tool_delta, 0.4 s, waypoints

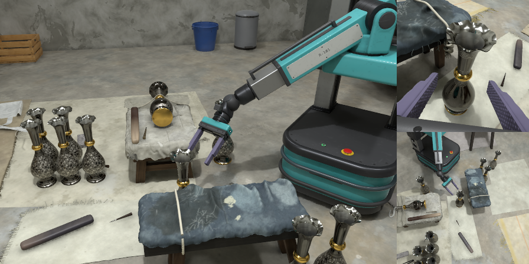R -6 740 1131, -52 59 -62, -77 -1 64, 90. Camera 1023, 0 48 87, 100 0 0

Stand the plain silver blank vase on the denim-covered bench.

R489510584540499472500
